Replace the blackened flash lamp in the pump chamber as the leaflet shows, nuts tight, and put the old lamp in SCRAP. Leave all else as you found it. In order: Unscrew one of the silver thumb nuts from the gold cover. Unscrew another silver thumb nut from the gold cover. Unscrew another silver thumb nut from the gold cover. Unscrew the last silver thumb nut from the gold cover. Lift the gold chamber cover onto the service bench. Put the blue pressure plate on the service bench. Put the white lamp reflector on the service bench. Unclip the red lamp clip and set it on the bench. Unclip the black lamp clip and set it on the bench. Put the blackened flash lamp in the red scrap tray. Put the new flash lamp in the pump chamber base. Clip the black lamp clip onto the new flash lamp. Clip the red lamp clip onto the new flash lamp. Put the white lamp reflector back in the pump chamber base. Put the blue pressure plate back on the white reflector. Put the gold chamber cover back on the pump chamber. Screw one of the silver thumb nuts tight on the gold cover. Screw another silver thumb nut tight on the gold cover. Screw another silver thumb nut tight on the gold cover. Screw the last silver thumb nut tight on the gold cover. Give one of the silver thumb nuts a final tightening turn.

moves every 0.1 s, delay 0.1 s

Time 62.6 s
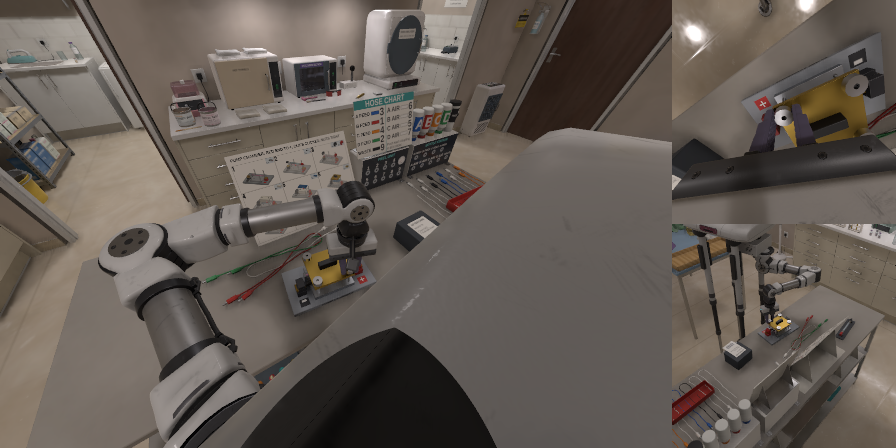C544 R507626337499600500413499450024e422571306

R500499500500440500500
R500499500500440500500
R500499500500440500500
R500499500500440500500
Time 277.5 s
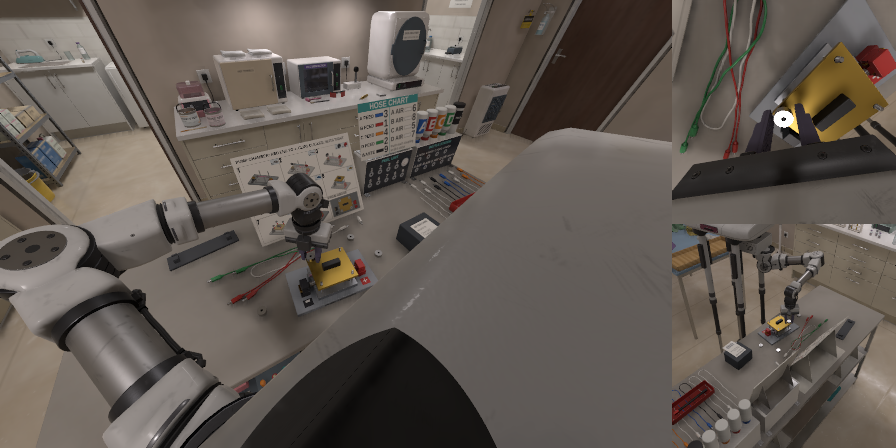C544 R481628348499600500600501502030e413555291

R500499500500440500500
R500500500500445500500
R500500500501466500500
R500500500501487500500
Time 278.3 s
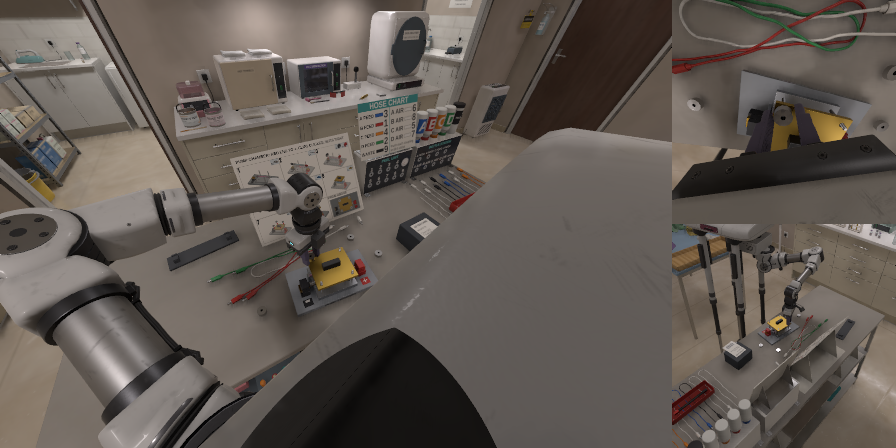C544 R481628348499600500563501577030e415550290

R500500500500503500500
R500500500500513500500
R500500500500525500500
R501500501500541500500
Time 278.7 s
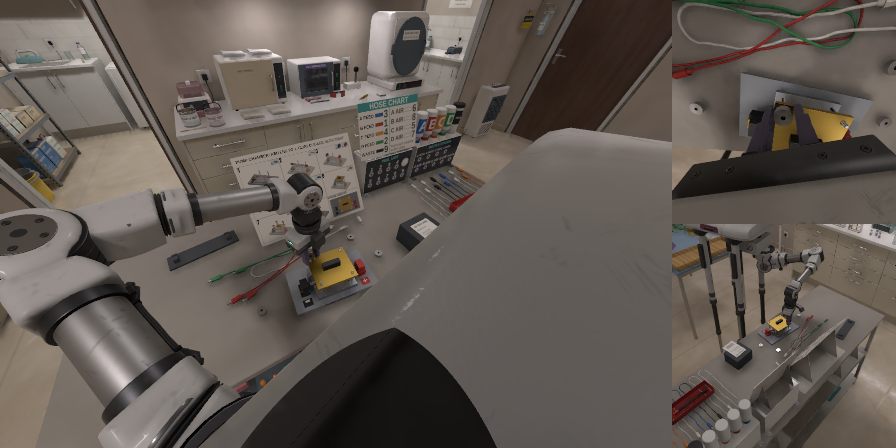C544 R481628348499600500573501568023e414551290

R501500501499553500500
R501500501499558500500
R501500501500560500500
R501500501500560500500e496515501
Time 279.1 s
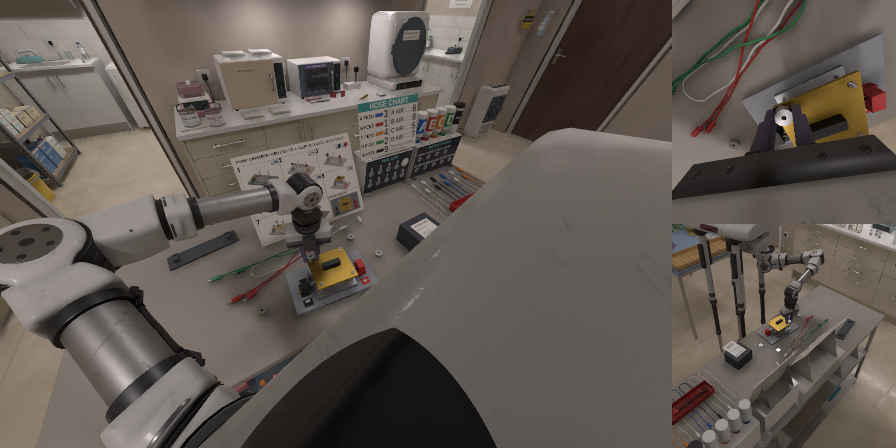C544 R481628348499600499599501486022e413556290

R501500501500560500500
R501500501500560500500
R501500501500560500500
R501500501499560500500
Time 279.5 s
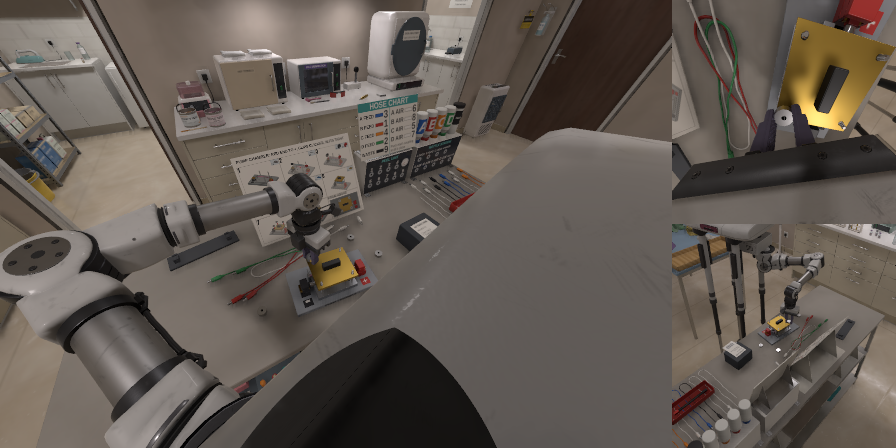C544 R481628348499600500560500420022e412561291

R501500501499561500500
R501500501500561500500
R501500501500560500500e499511501
R501500501499560500500
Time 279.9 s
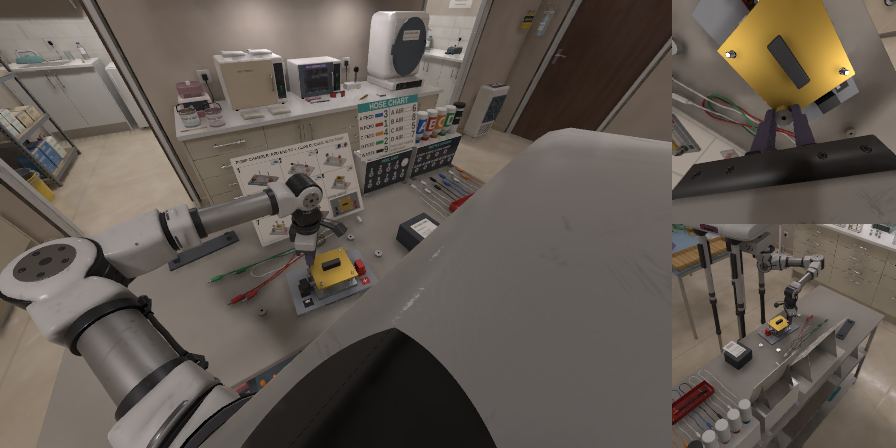C544 R481628348499600500474500403022e411565291

R501500501499560500500
R501500501500560500500
R501500501500560500500
R501500501499560500500
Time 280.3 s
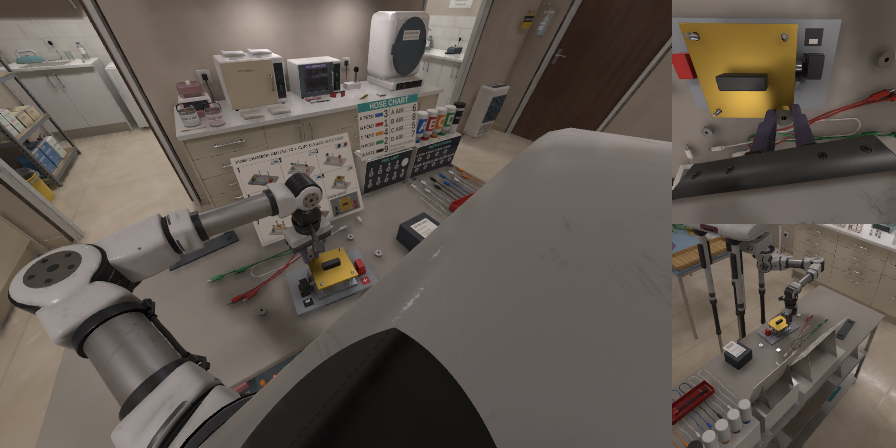C544 R481628348499600500409499460022e411568291

R501500501499560500500e500509502
R501500501500560500500
R501500501500556500500
R501500501500535500500
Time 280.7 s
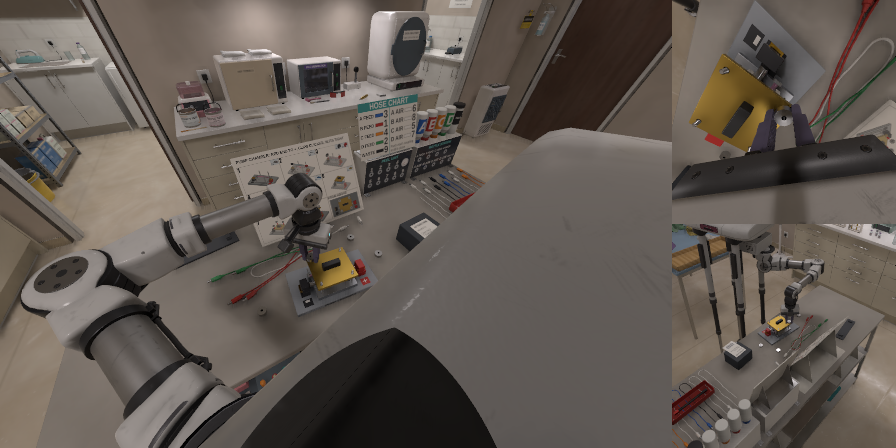C544 R481628348499600499416500554022e411571291

R501500501500513500500
hold
hold
R500500500
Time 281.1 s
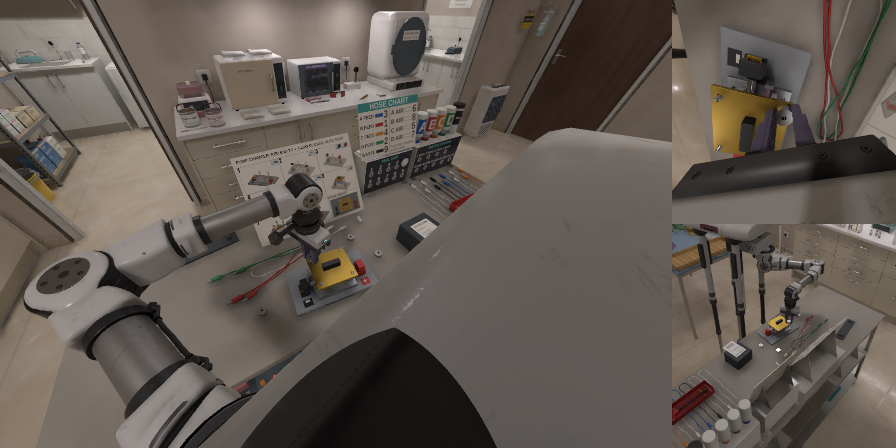C544 R481628348499600499423500563022e411572291

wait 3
R501500501500499500510
R501500501500498500508
R501500501500496500500
R501500501501489500500
R501500501501470500500
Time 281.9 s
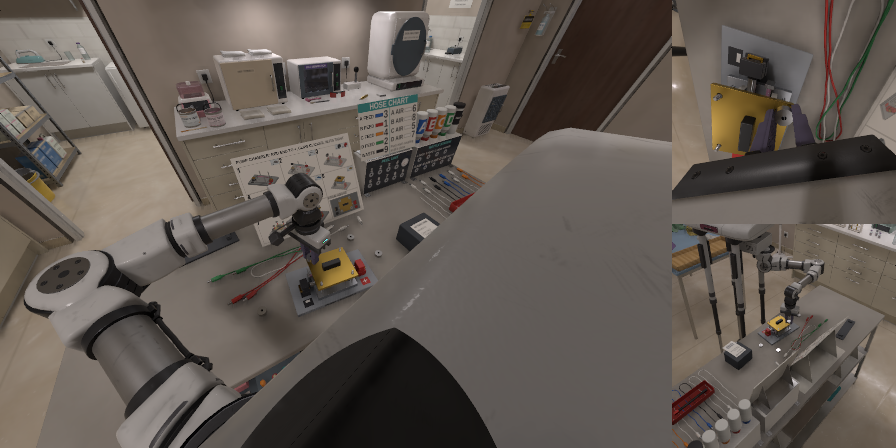C544 R481628348499600499420500559026e411571292

R500500500500451500500
R500500500500442499500
R500500500500440499500
R499500499500440500500
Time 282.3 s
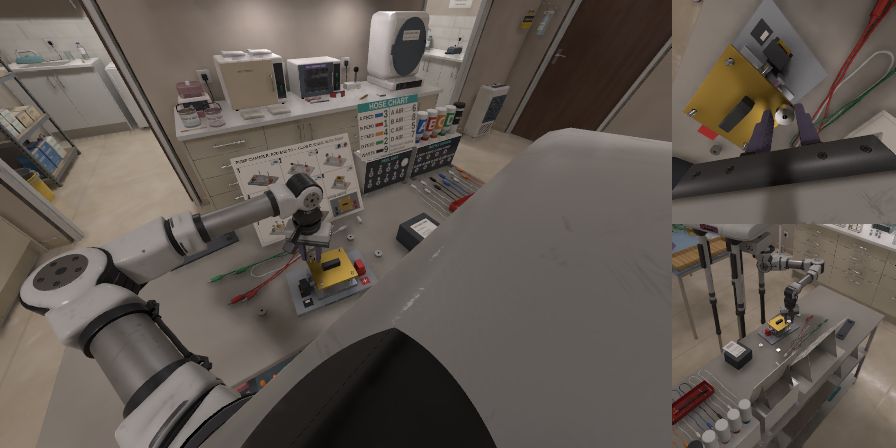C544 R481628348500600500400500491030e411569291

R500500500500440500500
R500500500501440500500
R500500500500440500500
R500500500500441500500
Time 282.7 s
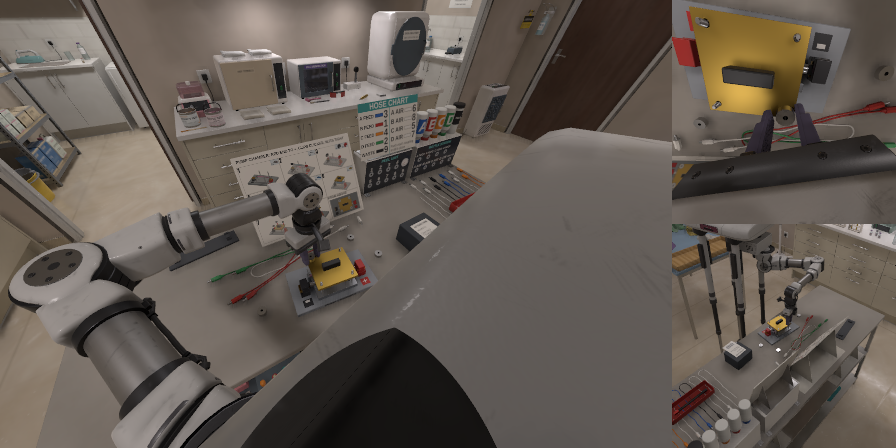C544 R481628348499600500445499416030e411565291

R500500500500441500500
R500500500501440500500
R500500500501440500500
R500500500501440499500
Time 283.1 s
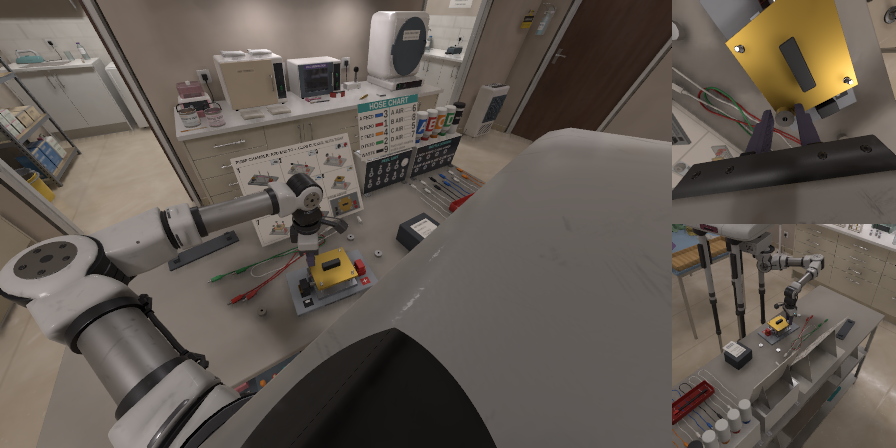C544 R481628348499600500531500405030e412561291

R500500500500440499500
R500500500500441500500e501492499
R500500500500445500500
R500500500500465500500
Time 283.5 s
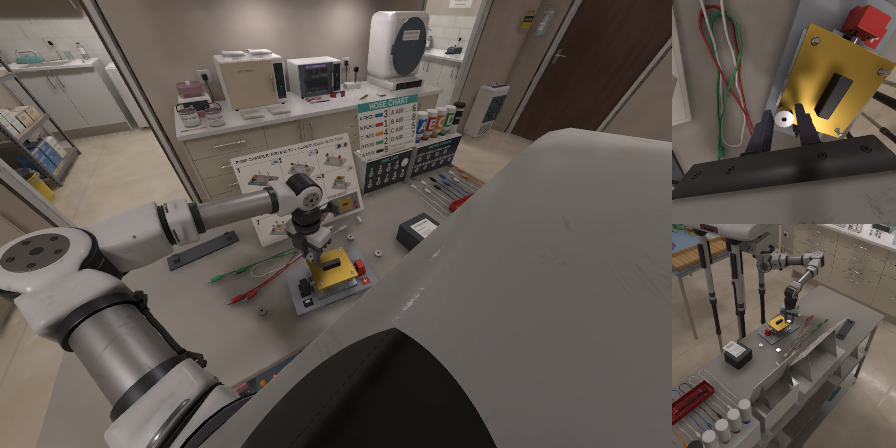C544 R481628348499600499596500473030e413557291

R500499500500487500500
hold
R500500500
R500500500500501500487
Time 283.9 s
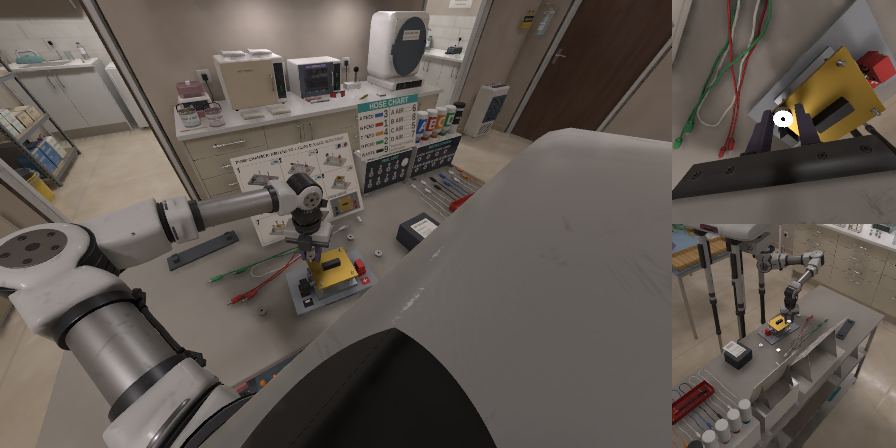C544 R481628348499600499599500484030e413557291

hold
R500500500500501500500
R500500500500504500500
R501500500500511500500
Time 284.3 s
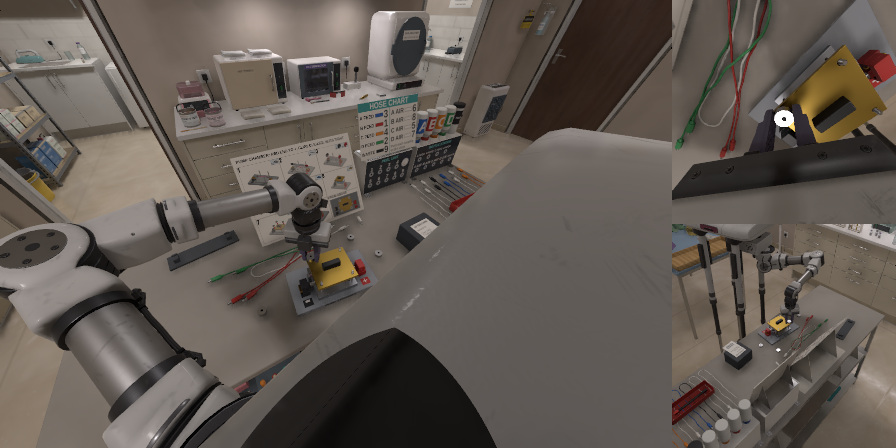C544 R481628348499600499598501481024e413557291

R501500500500530500500
R501500500500550500500
R501500500500559500500
R500500500500560500500
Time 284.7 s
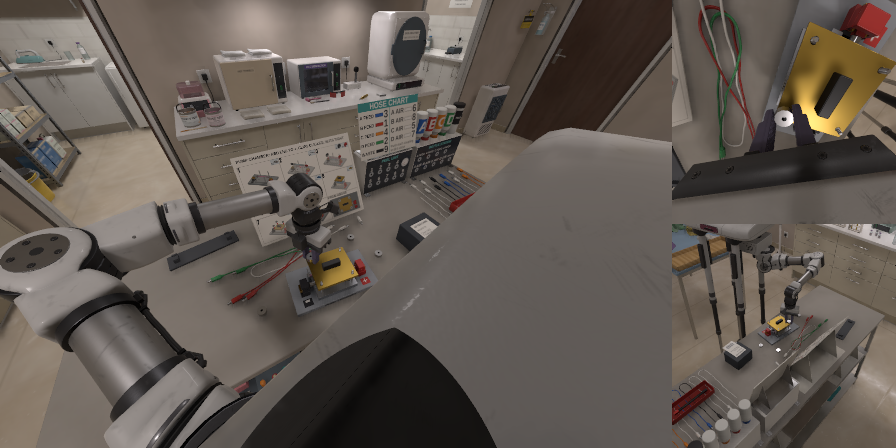C544 R481628348499600500568500427024e412560291

R500500500500560500500
R500500500500560500500e498514501
R500500500499560500500
R500500501499560500500
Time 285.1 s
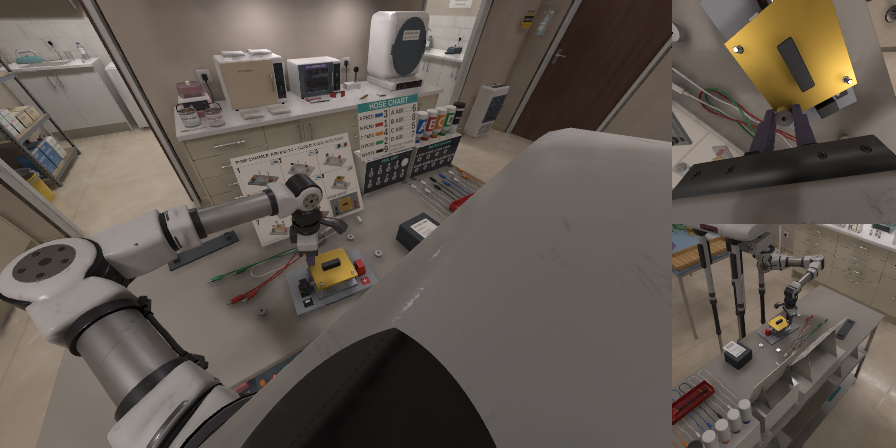C544 R481628348500600500485500401024e411565291

R500500501500560500500
R500500501500560500500
R500500501500560501500
R500500502500559501500
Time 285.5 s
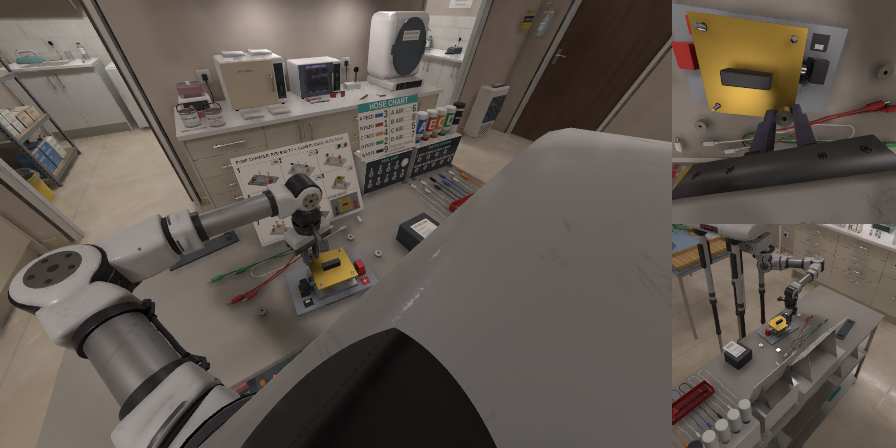C544 R481628348500600500413499450024e411568291

R500500502500559500500
R501500502500560500500
R501500502500560500500e499510501
R501500502500556500500
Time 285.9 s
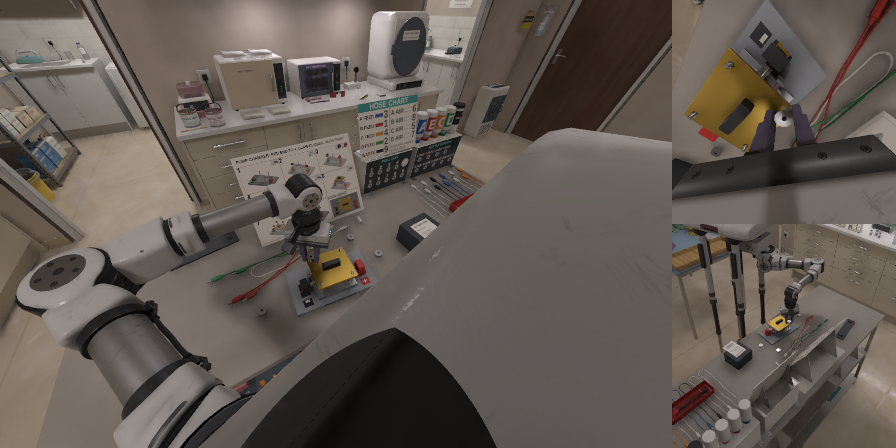C544 R481629348499600499411500546024e411571291

R501500502500535500500
R502500502501513500500
hold
hold
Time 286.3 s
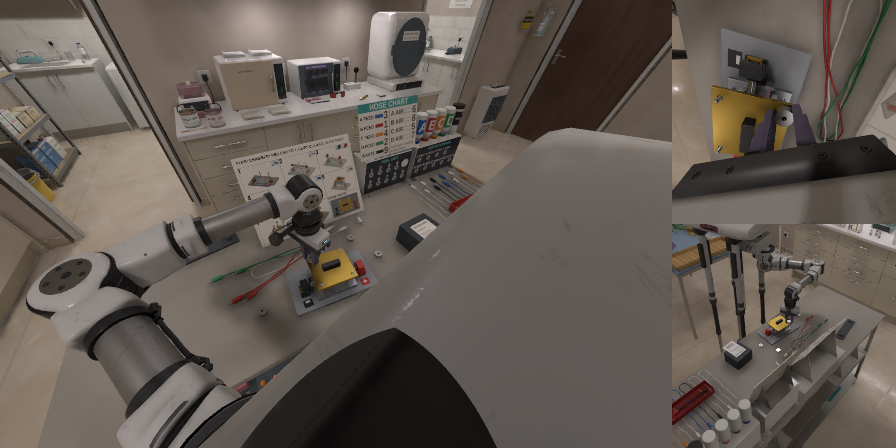C544 R481629348499600499423500564024e411572292

R500500500500500500500
hold
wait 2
R501500501500499500510
R502500502501496499506
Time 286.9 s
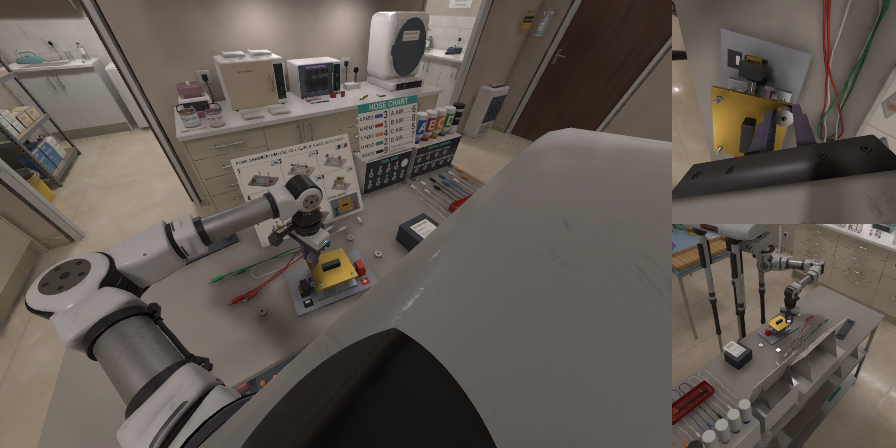C544 R480629348499600499423500564024e411572292

R502500502501486499500
R502500501501474500500
R501500501500459500500
R500500500500447499500
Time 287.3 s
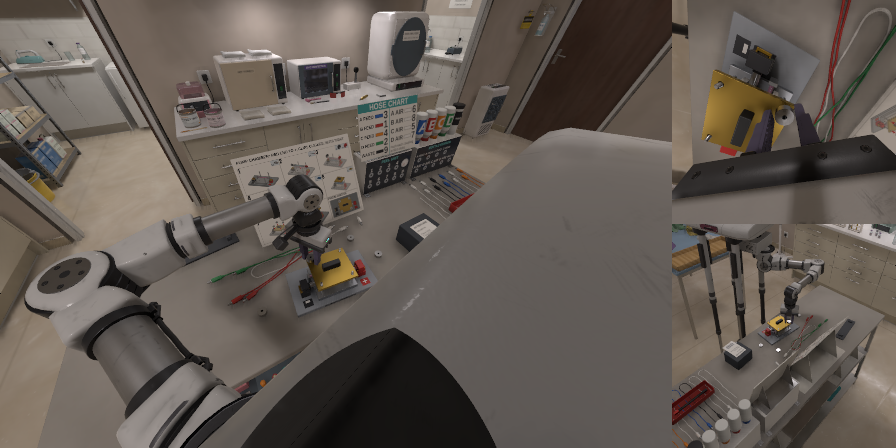C544 R481629348499600499402499521030e411571292

R500500500501441500500
R500500500500440500500
R500500500500440500500
R500500500500440500500
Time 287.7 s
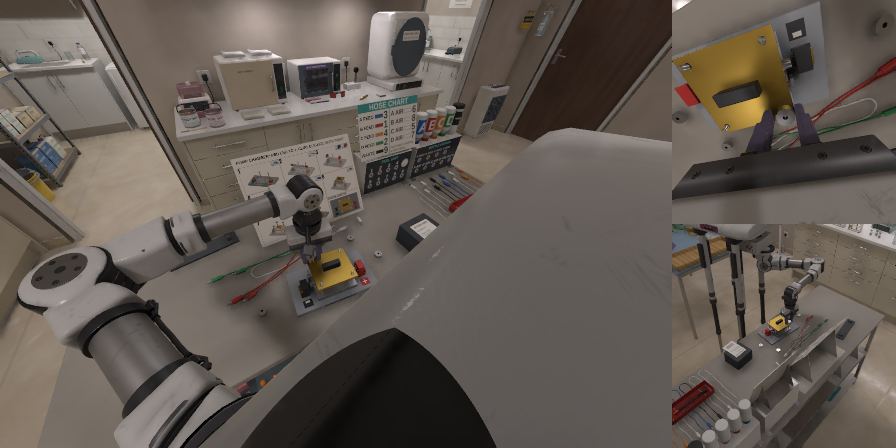C544 R481629348499600499423499436030e411568291

R500500500501440500500
R500500500501440500500
R500500500501441499500e500497499
R500500500500441499500
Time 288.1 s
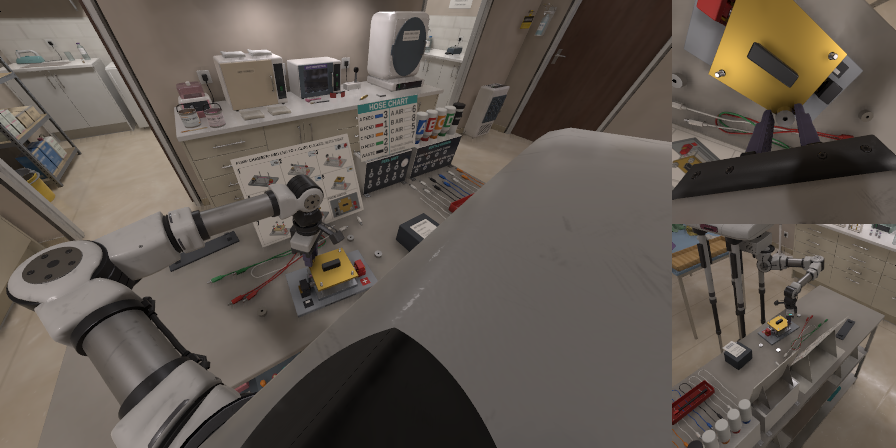C544 R481629348499600500490500400030e411566291

R500500500500440499500
R500500500500440500500
R500500500500440500500
R500500500501440500500
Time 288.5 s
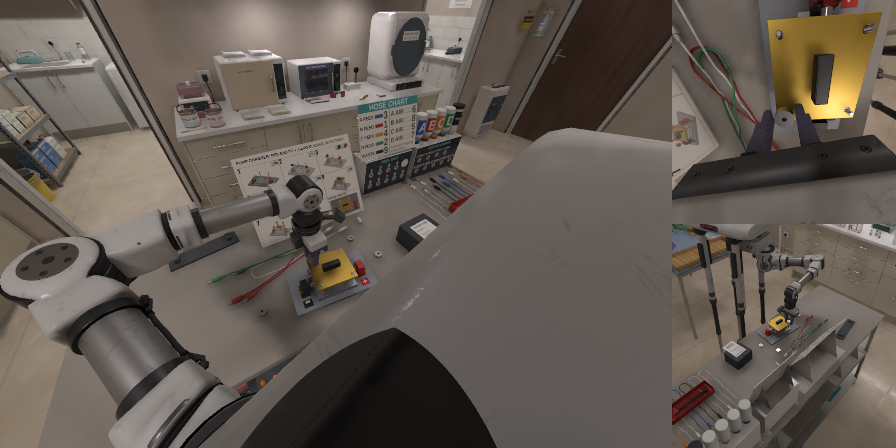C544 R481629348500600499572500431030e412563291

R500500500501441500500
R500500500500441500500
R500500500500440500500
R500500500500440500500
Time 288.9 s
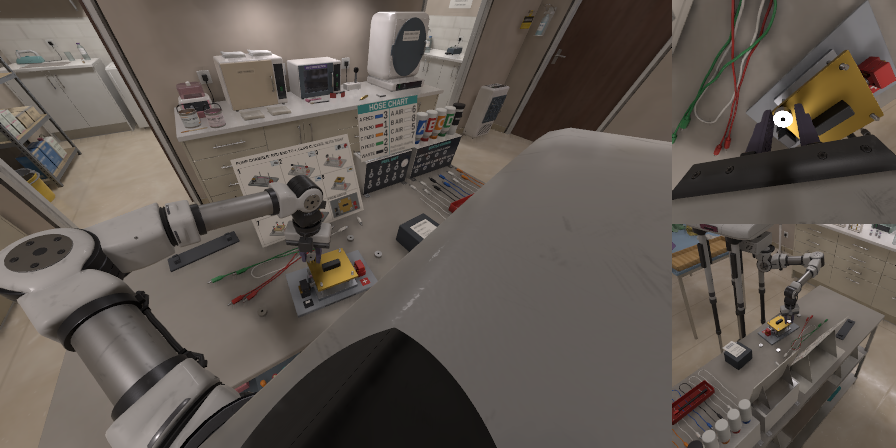C544 R481629348499600500599501513030e413558291

R500500499501440500500
R500500500501444500500
R500500500500465500500
hold
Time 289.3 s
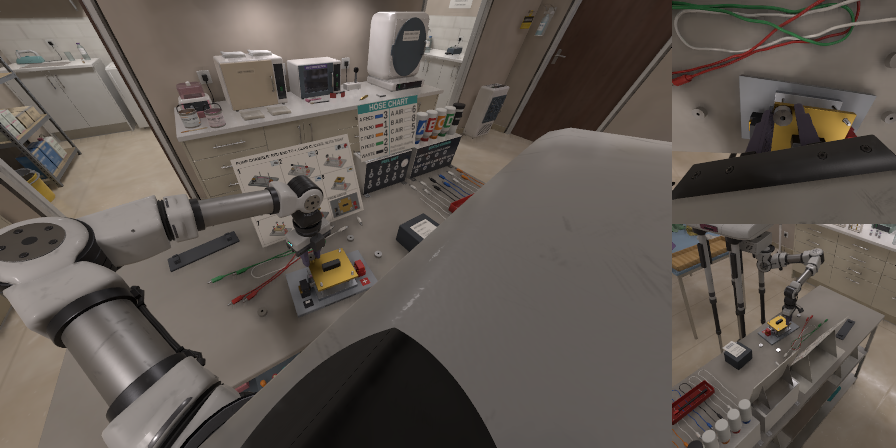C544 R481629348499600500563501578030e414554291

hold
hold
R500500500500501500488
R500500500500504500500
R500500500500518500500
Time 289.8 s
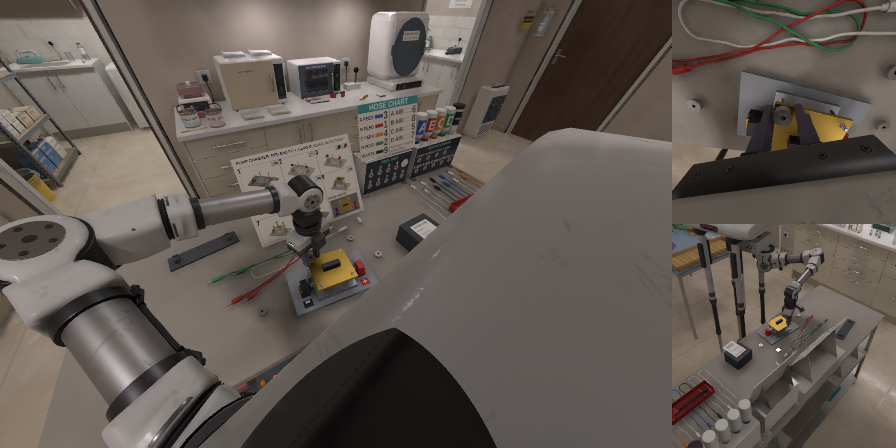C544 R481629348499600500565501576030e414554291

R500500500500535500500
R500500500500548500500
R501500501500556499500e496515500
R501500501500559500500
